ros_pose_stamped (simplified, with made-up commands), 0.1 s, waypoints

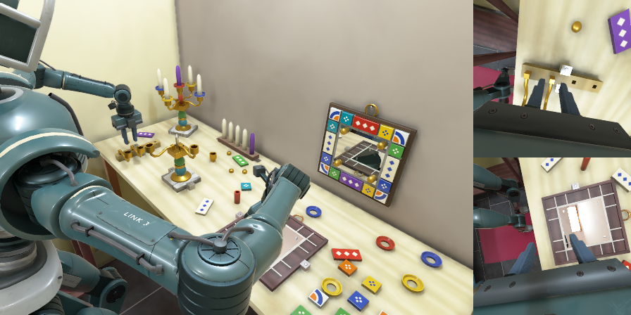R 417 -334 152, 0 42 -91, 100 0 0, 67. L 440 438 77, 0 6 -100, 100 0 0, 29. Base. Camera 2 -711 707, 57 63 -53, 74 -67 1
right_pose: {position: {x: 0.4172, y: -0.3335, z: 0.1518}, orientation: {x: -0.692, y: -0.690, z: -0.151, w: 0.152}}
right_gripper: {position: 0.0669}
left_pose: {position: {x: 0.4403, y: 0.4376, z: 0.0766}, orientation: {x: -0.707, y: -0.707, z: -0.020, w: 0.019}}
left_gripper: {position: 0.0290}
base: {forward: 0.0000, left: 0.0000, turn_left: 0.000}

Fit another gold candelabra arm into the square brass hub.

right_pose: {position: {x: 0.4171, y: -0.3336, z: 0.1517}, orientation: {x: -0.691, y: -0.691, z: -0.151, w: 0.152}}
left_pose: {position: {x: 0.4402, y: 0.4374, z: 0.0735}, orientation: {x: -0.706, y: -0.707, z: -0.021, w: 0.019}}
base: {forward: -0.0007, left: 0.0000, turn_left: 0.000}
